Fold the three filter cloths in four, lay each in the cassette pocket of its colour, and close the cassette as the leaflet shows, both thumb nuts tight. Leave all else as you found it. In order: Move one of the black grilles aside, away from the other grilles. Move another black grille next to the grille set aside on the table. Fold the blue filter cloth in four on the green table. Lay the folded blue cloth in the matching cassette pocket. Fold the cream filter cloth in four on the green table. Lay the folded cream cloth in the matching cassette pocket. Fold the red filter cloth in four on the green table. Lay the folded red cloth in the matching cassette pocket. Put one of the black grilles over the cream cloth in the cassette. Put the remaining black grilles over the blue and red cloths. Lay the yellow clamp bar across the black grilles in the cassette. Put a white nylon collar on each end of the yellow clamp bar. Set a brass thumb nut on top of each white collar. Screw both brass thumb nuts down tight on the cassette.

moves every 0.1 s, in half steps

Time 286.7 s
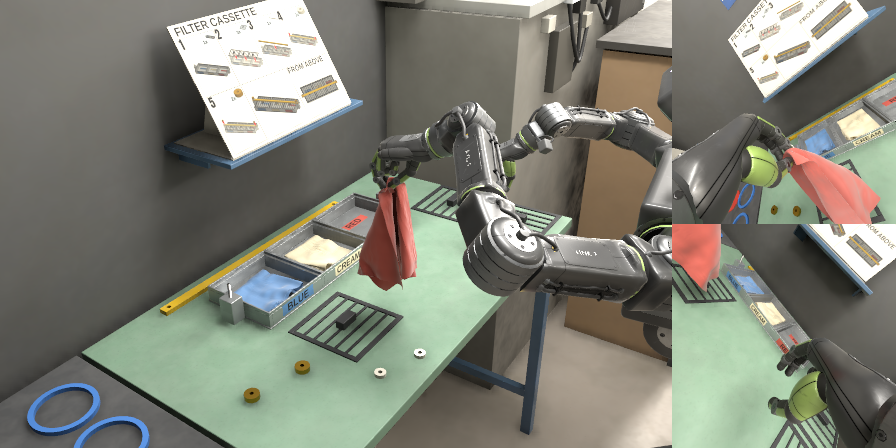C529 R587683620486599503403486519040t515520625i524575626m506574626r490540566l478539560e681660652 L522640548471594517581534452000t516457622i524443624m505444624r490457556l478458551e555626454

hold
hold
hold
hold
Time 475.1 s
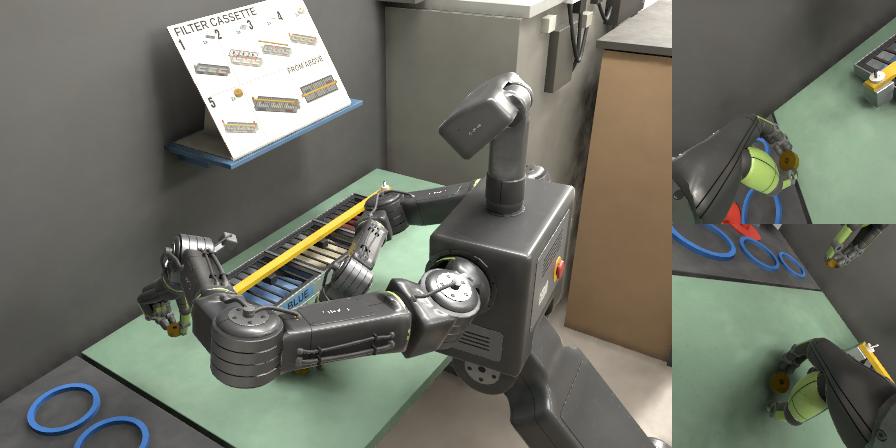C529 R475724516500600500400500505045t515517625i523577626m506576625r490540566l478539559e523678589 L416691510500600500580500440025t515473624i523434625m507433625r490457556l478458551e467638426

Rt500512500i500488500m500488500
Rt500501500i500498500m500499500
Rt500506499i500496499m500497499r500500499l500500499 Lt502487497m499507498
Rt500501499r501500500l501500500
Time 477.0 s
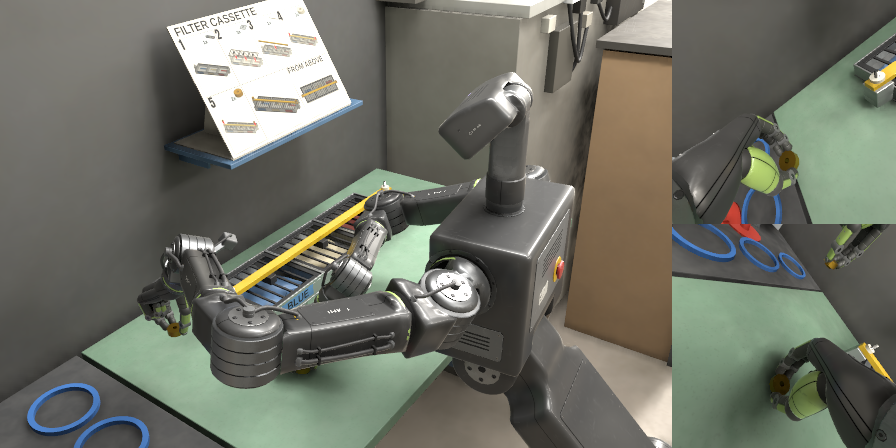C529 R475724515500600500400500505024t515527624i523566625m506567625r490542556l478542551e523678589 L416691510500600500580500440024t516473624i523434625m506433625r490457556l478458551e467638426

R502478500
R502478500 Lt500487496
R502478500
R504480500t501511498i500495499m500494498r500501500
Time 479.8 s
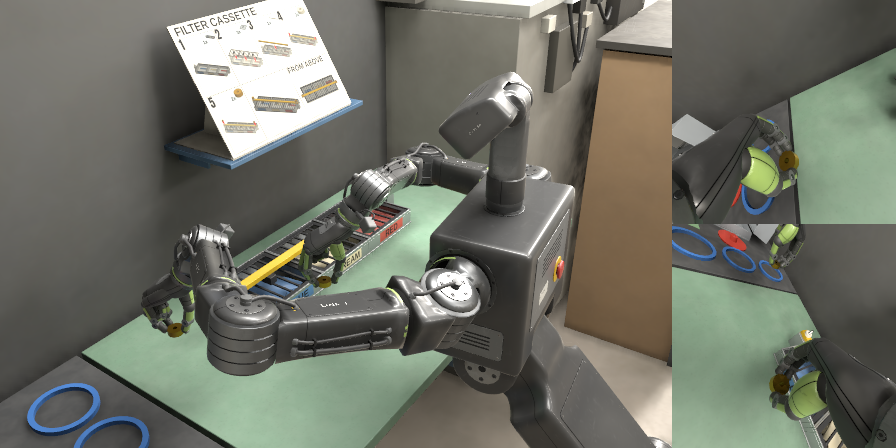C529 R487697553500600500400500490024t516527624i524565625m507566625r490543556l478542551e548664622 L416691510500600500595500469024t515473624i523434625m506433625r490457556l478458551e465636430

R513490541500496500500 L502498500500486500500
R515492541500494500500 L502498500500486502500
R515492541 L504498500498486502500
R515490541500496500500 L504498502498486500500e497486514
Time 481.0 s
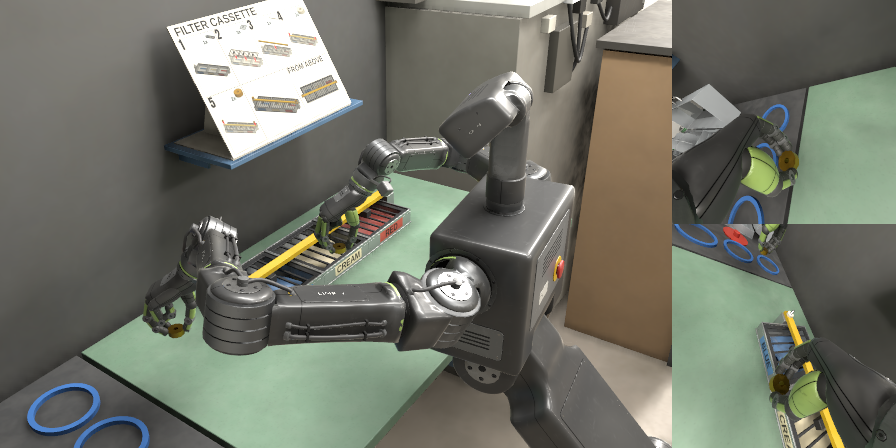C529 R495693579500600499402500480024t516527624i524565625m507566625r490543556l478542551e577663634 L416691510500600500600500498024t515473624i523434625m506433625r490457556l478458551e463634436

R526498584500486500500
R528500584500486500500e571492507
R528498584500486500500e562488504
R526496584502486500500 L502498500
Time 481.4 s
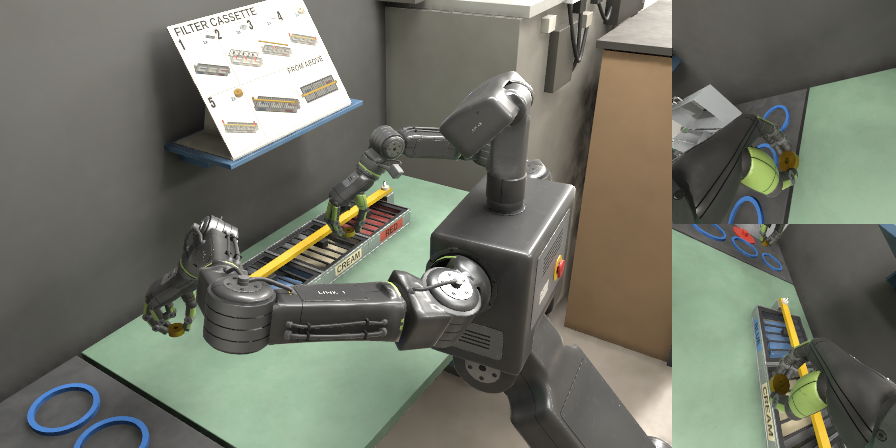C529 R501693600500600499405500469024t516527624i524565625m507566625r490543556l478542551e592661636 L416691510500600500600500499025t515473624i523434625m507433625r490457556l478458551e463634436

R526498582502486500500
R526498582500486500500
R526498584500486500500
R526498584502486500500
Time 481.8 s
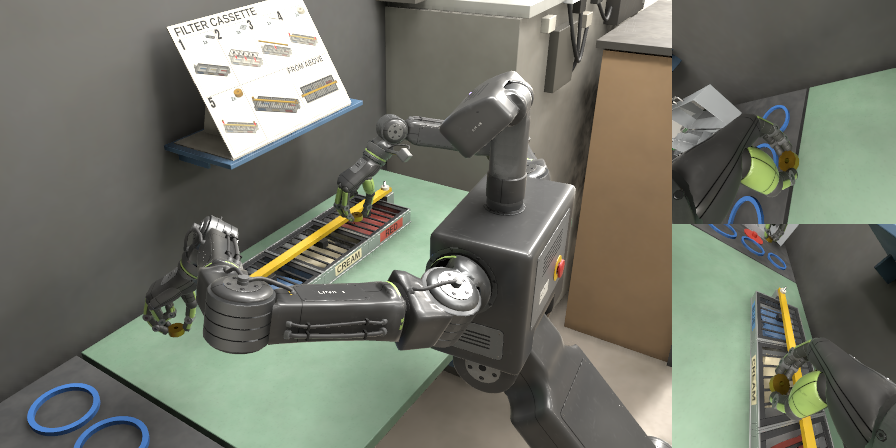C529 R506693618500600499409500459024t516527624i524565625m507566625r490543556l478542551e600660635 L416691510500600500600500499025t515473624i523434625m507433625r490457556l478458551e463634436

R528498582502486500500
R525496577500488500500
R515498547500492500500
R505498514
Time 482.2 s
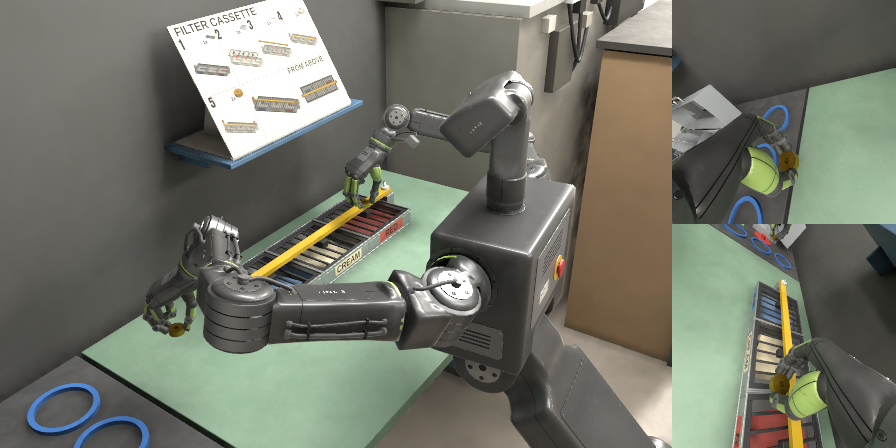C529 R511693634500600499413499451024t516527624i524565625m507566625r490543556l478542551e602660635 L416691511500600500600500499025t515473624i523434625m507433625r490457556l478458551e463634436

hold
hold
hold
hold
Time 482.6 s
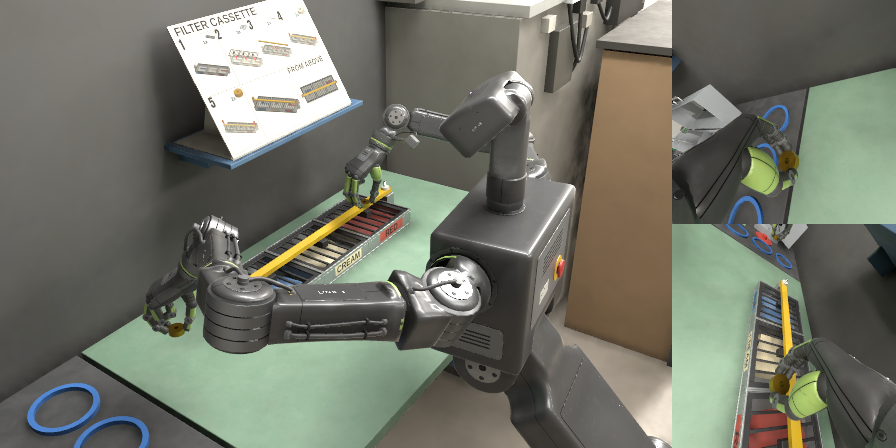C529 R511693634500600499413500451024t516527624i524565625m507566625r490543556l478542551e602660635 L416691510500600500600500499025t515473624i523434625m507433625r490457556l478458551e463634436

R500498496 L502498498
hold
hold
hold
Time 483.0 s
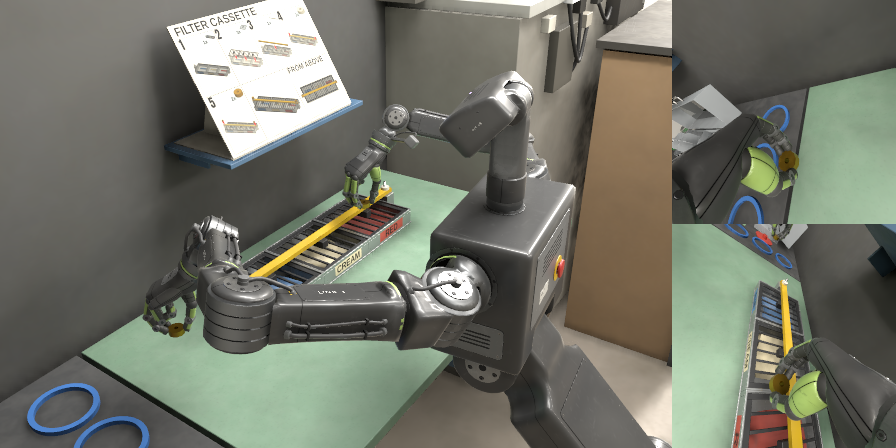C529 R510693633500600500413500451024t516527624i524565625m507566625r490543556l478542551e602660635 L416691510500600500600500499025t515473624i523434625m507433625r490457556l478458551e463634436

Lt502487497 B501497500
B503488500
B506476500
B508464501
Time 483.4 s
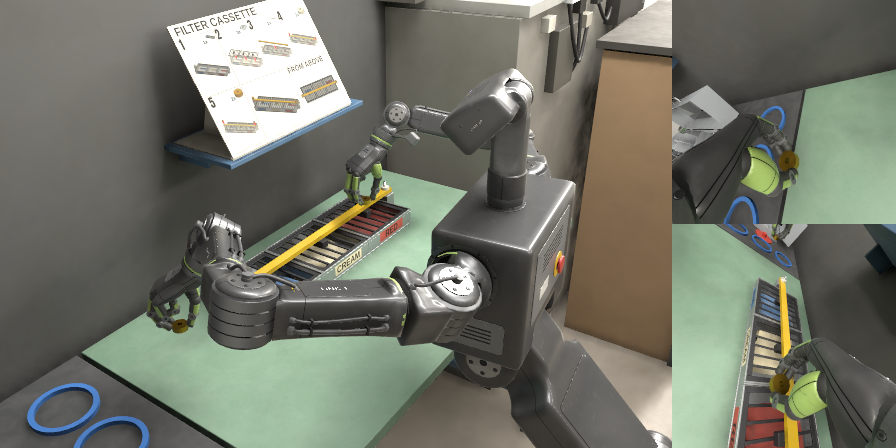C529 R512692639500600500413500451024t516527624i524565625m507566625r490543556l478542551e604661640 L418691516500600500600500499025t516473624i523434625m507433625r490457556l478458551e465634441

L507494510498500500500 B511455501
B513448500
B514443500
B514442501
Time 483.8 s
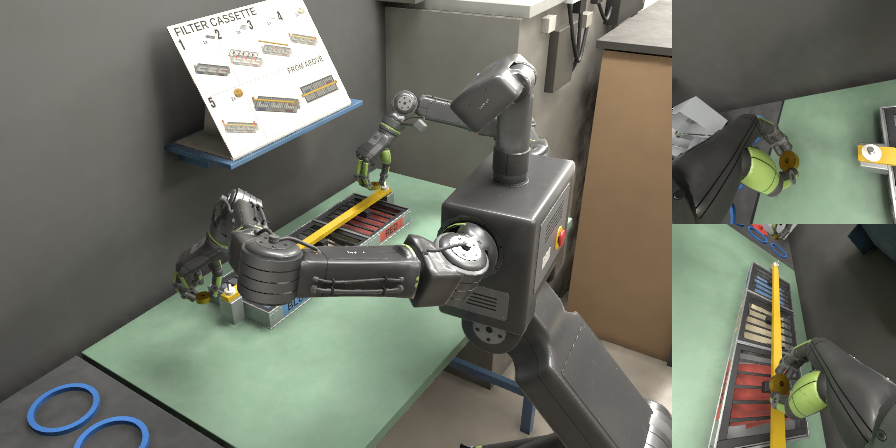C529 R519693663500600499413500451024t516527624i524565625m507566625r490543556l478542551e610661662 L425691540500600499600500499025t516473624i523434625m507433625r490457556l478458551e471633463

B513445501
B512450500
B510457500
B508467500
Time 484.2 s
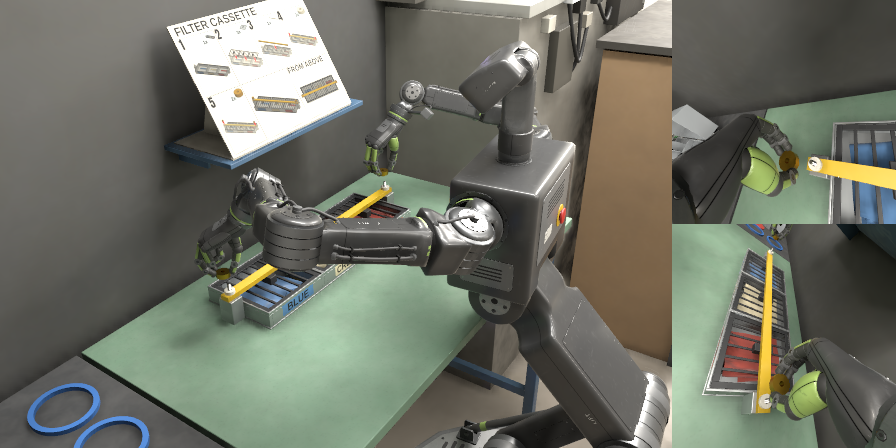C529 R526693684500600499413499451024t516527624i524565625m507566625r490543556l478542551e617660683 L432691560500600499600500499025t516473624i523434625m507433625r490457556l478458551e478634484

B505479500
hold
hold
hold
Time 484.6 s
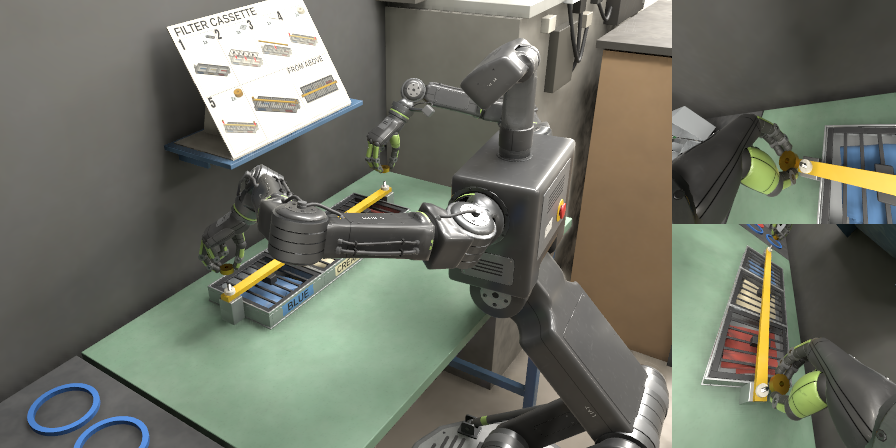C529 R526693686500600500413500451024t516527624i524565625m507566625r490543556l478542551e618660689 L433691562500600500600500499025t516473624i523434625m507433625r490457556l478458551e480634489

hold
hold
hold
hold
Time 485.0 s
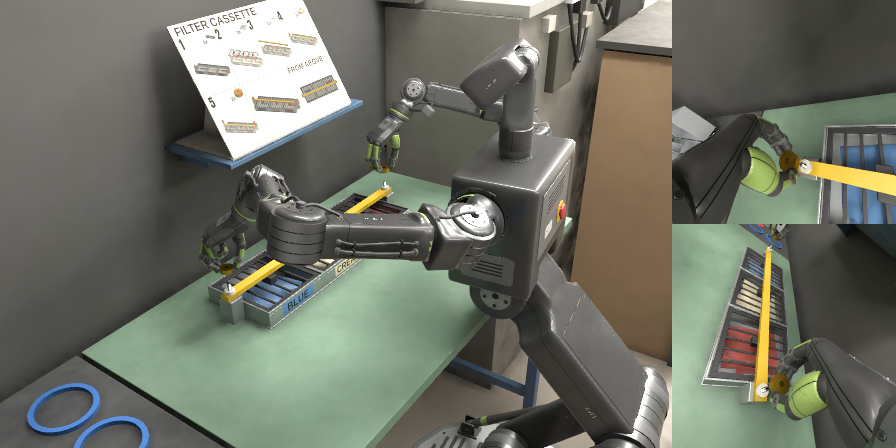C529 R527693687500600499413500451024t516527624i524565625m507566625r490543556l478542551e618660688 L433691563500600499600500499025t516473624i523434625m507433625r490457556l478458551e480633489

hold
L500498496
hold
R502498498
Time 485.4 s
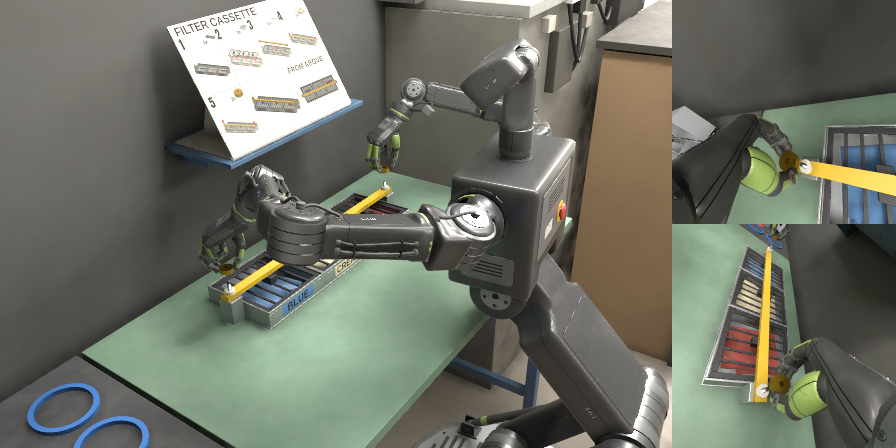C529 R527693686500600500413500451024t516527624i524565625m507566625r490543556l478542551e618660689 L433691563500600500600500499025t516473624i523434625m507433625r490457556l478458551e480634489

R502504498 L502504500
R502512498 L502512500
R502516496 L502516500
R502514496 L502514500
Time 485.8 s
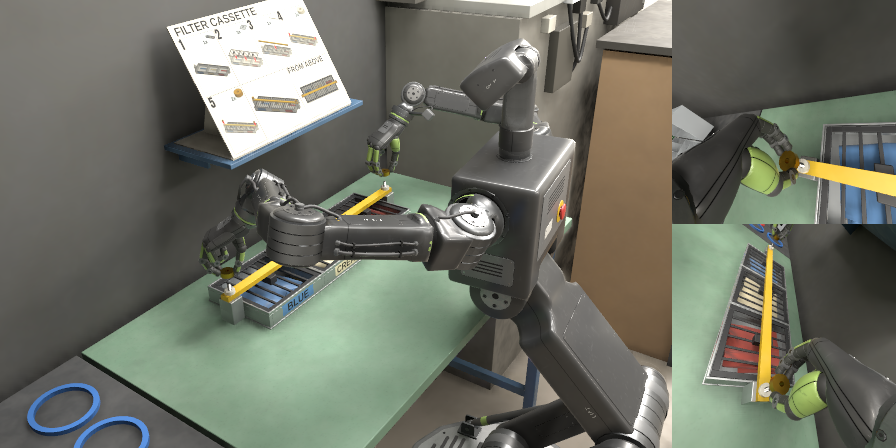C529 R527696686500600499413500451024t516527624i524565625m507566625r490543556l478542551e619661688 L433694563500600500600500499025t516473624i523434625m507433625r490457556l478458551e479635490

R502510496 L502510500t500487497i500506499m499507497
R502510498 L502508498
R502508498 L500510498
R502508498 L500510498
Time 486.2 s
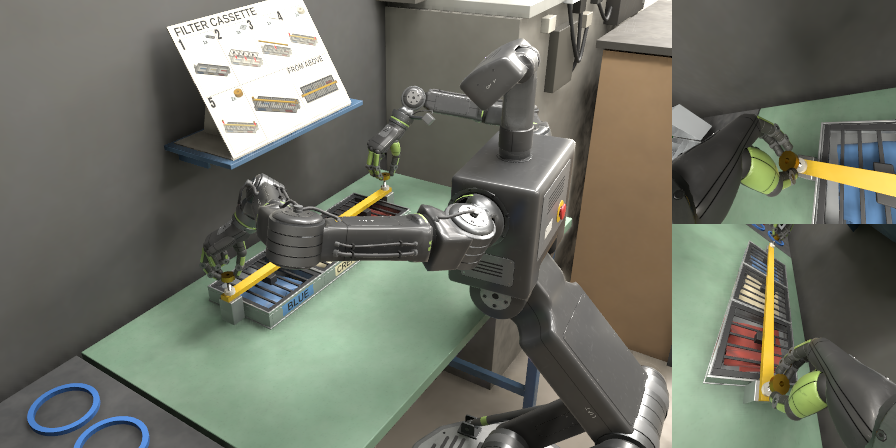C529 R527699686500600499413500451024t516527624i524565625m507566625r490543556l478542551e619662688 L433697563500600499600500499024t515473624i524434625m506434624r490457556l478458551e479636490

hold
hold
hold
R502500498 L502500498
R502504500 L504502498
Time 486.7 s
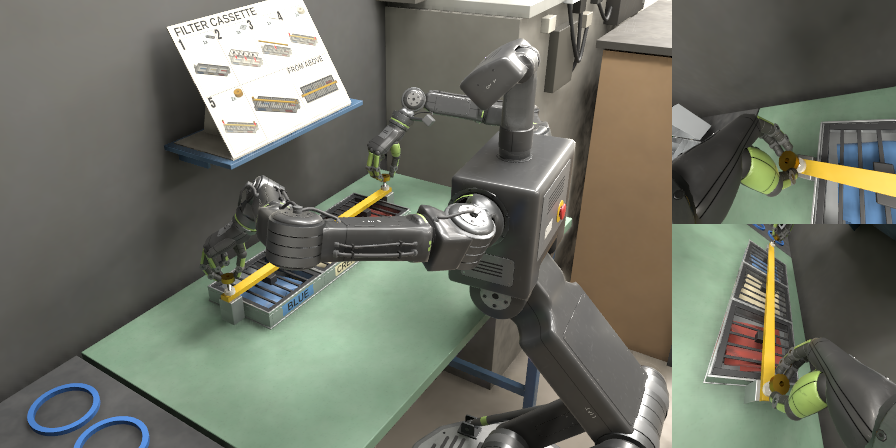C529 R527700686500600499413500451024t516527624i524565625m507566625r490543556l478542551e620662688 L433697563500600500600500499024t515473624i524434625m506434624r490457556l478458551e479636490

R502504500 L504504498
R502502500 L502504498
R502502498 L500502498
R500502498 L500502498
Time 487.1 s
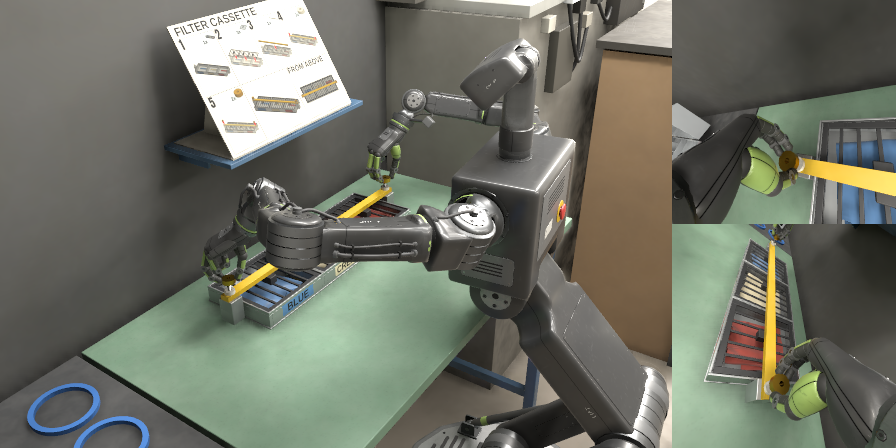C529 R527701686500600499413500451024t516527624i524565625m507566625r490543556l478542551e620662688 L433698563500600500600500499024t515473624i524434625m506434624r490457556l478458551e479637490

R500502498
R500502498 L502504498
hold
hold
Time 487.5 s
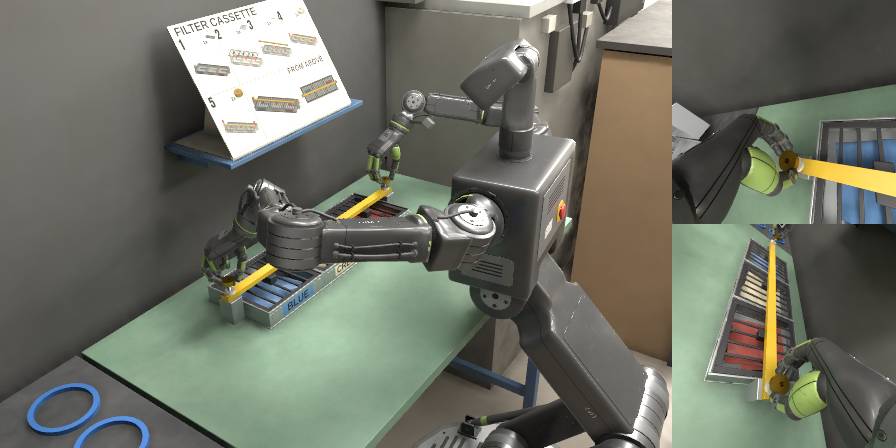C529 R527702686500600499413500451024t516527624i524565625m507566625r490543556l478542551e620663688 L433699563500600500600500499024t515473624i524434625m506433624r490457556l478458551e479637490

R502496498
hold
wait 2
R502498498 L502498498
R502500498 L502500498
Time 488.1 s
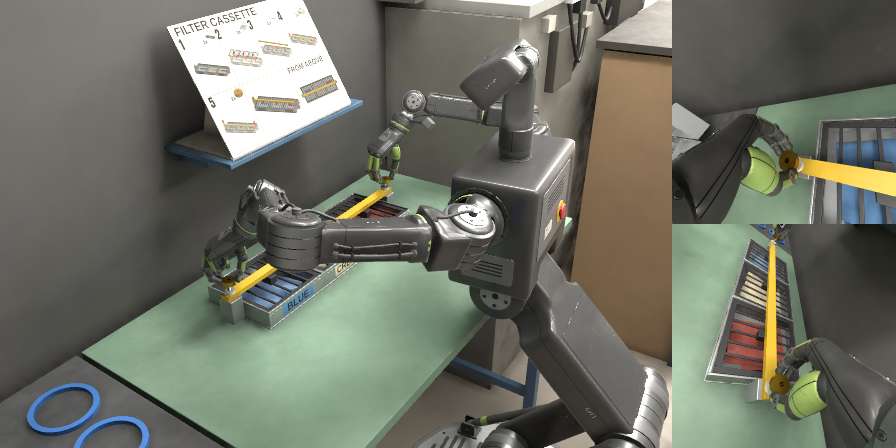C529 R527702686500600499413500451024t516527624i524565625m507566625r490543556l478542551e620663688 L433699563500600500600500499024t515473624i524434625m506433624r490457556l478458551e479637490

R502502498 L502502498
R502502498 L502504498
hold
hold
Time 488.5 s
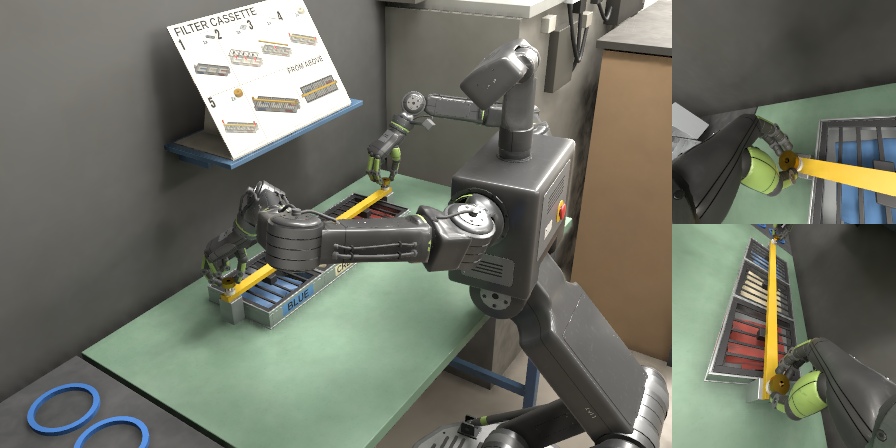C529 R527702686500600499413500451024t516527624i524565625m507566625r490543556l478542551e620663688 L433700563500600500600500499024t515473624i524434625m506433624r490457556l478458551e479637490

R502498498 Li498507498m500506498
hold
hold
hold
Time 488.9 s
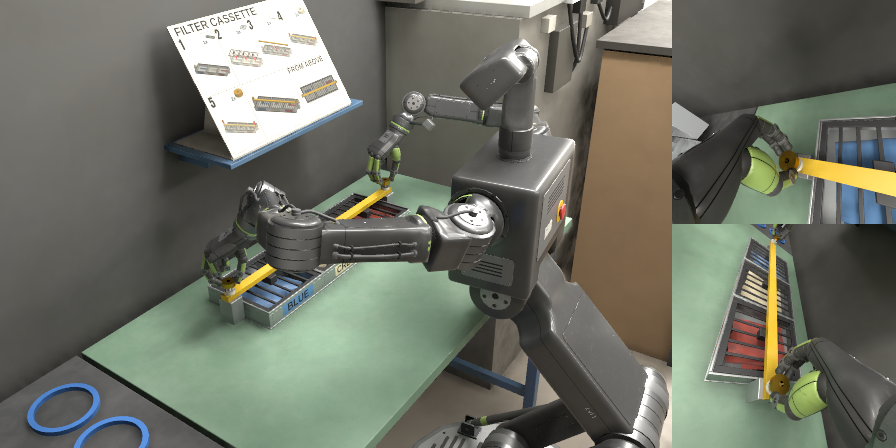C529 R527703686500600499413500451024t516527624i524565625m507566625r490543556l478542551e620663688 L433700563500600500600500499024t515473624i523434625m506433624r490457556l478458551e479637490

R500498498500502500500 L502500498500502500500
R500498498500514500500 L502500498500514500500
R502498498500528500500 L502500498500528500500
R502496498500534500500 L502498498500534500500
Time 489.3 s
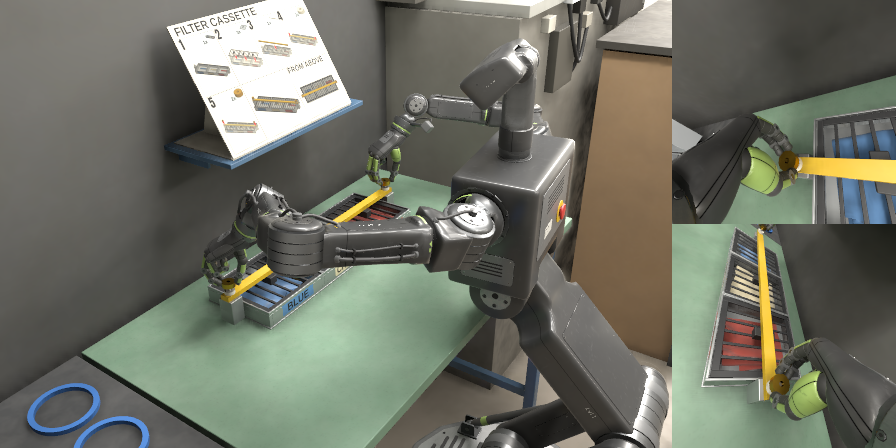C529 R527703686500600499407500463024t516527624i524565625m507567625r490543556l478542551e622662688 L433701563500600499599500485024t515473624i523434625m506433624r490457556l478458551e479638488

R502496498500534502500 L502498498500534500500e510498475
R502496498500534502500 L502498498502534500500
R502496500500536500500t502513496i499496499m499492497 L502496498502536500500
R500496500500536500500 L502496498500536500500
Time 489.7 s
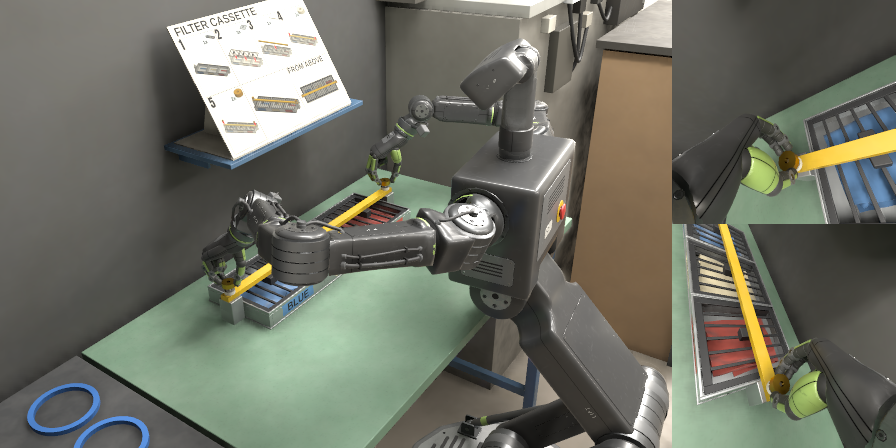C529 R527703686500600499401500489024t516527624i524565625m506567625r490543556l478542551e626661687 L433700563500600500592500460024t515473624i523434625m506433624r490457556l478458551e481639483

R500496500500534502500 L502496498500534500500
R502496500500534502500 L502498498500534500500
R502494500500536500500 L502498498500534500500
R502496500500536500500 L500498498502534500500
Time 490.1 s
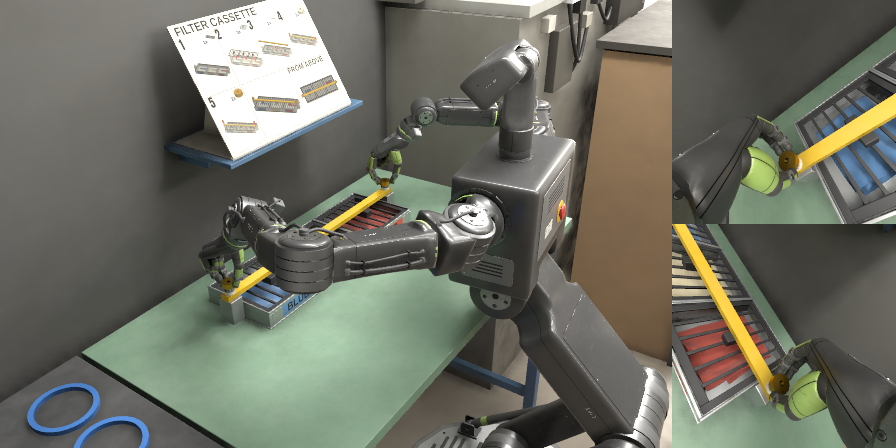C529 R527703686499600499401500515024t517527624i524566625m506566625r490543556l478542551e627661687 L433700563499600499578500438024t515473624i523434625m506433624r490457556l478458551e483641479

R500496498500534500500 L502498498502534500500
R502494498500534500500 L502496498500534500500
R502496500500534500500 L502496498500534500500
R502496500500536500500 L502498498500534500500
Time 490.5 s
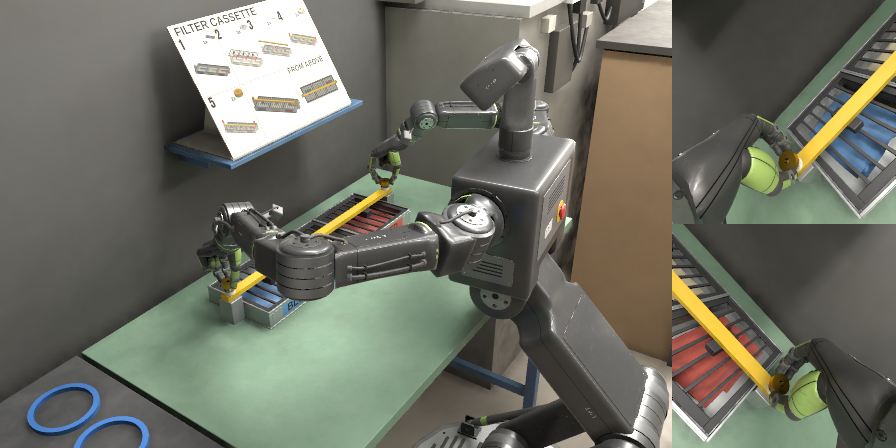C529 R527703686499600499408500540023t517528624i524566625m506566625r490543556l478542551e626661687 L433700563500600500560500420024t515473624i523434625m506433624r490457556l478458551e483642478

R502494500500534500500t499513497i499494499 L502498498500532500500e498504502
R502494500502520500500 L500498500500522500500
R502496500
R502496500
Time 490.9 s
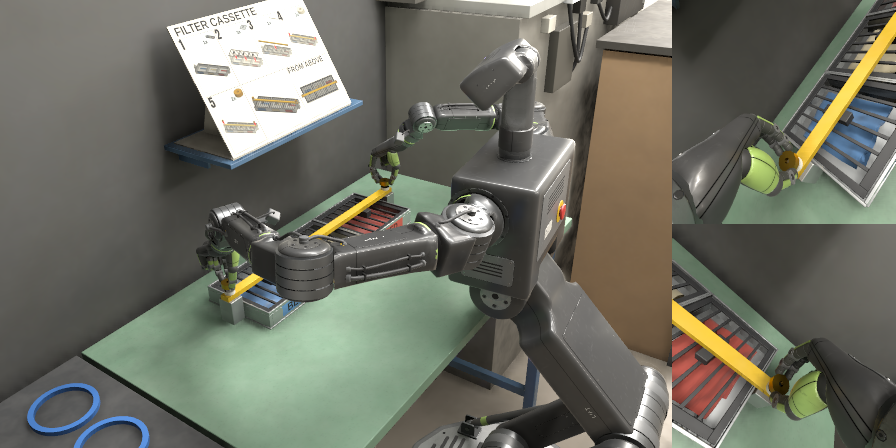C529 R527703686499600500414499551023t516527624i524565625m506566625r490543556l478542551e624662687 L433701563500600500549500413024t515473624i523434625m506433624r490457556l478458551e483643478

hold
Rt500511497i499496499m500494498
R502498498 L502498498
R502500498t500510497 L502500498
